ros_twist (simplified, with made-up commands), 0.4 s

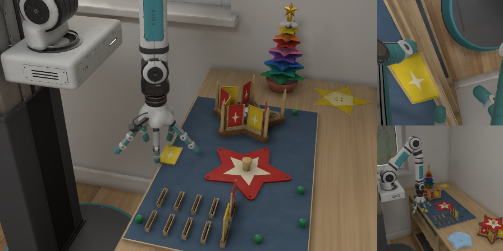R 336 1 794, -1 0 -100, -28 96 0, 99, tips 0 -58 146, 112 -36 130, 33 46 147, -33 46 147, -112 -36 130. Base. Camera 691 -1012 1561, -21 81 -54, 97 25 0

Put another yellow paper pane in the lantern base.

twist: {linear: {x: -0.001, y: 0.002, z: -0.028}, angular: {x: 0.00, y: 0.00, z: 0.00}}
gripper: {position: 0.099}
thumb: {thumb_x: 0.000, thumb_y: 0.000, thumb_z: 0.000}
index: {index_x: 0.000, index_y: 0.000, index_z: 0.000}
middle: {middle_x: 0.000, middle_y: 0.000, middle_z: 0.000}
ring: {ring_x: 0.000, ring_y: 0.000, ring_z: 0.000}
little: {little_x: 0.000, little_y: 0.000, little_z: 0.000}
cmd_vel: {linear: {x: 0.000, y: 0.000}, angular: {z: 0.000}}
